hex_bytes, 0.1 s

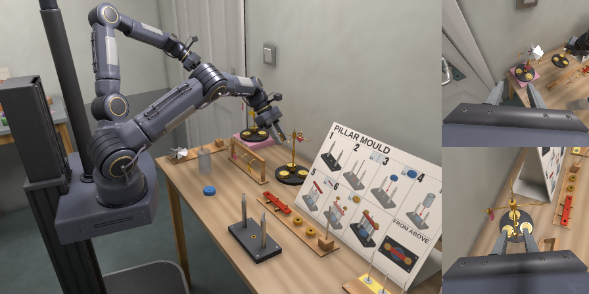R 195 555 1145, 46 82 -35, -61 0 -79, 32. L -77 391 1523, 74 66 -10, -14 0 -99, 50. Camera 699, -3 45 89, 100 6 0

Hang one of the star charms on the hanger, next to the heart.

7FB7DB8037A27F5891BBB8008008008008008008B8
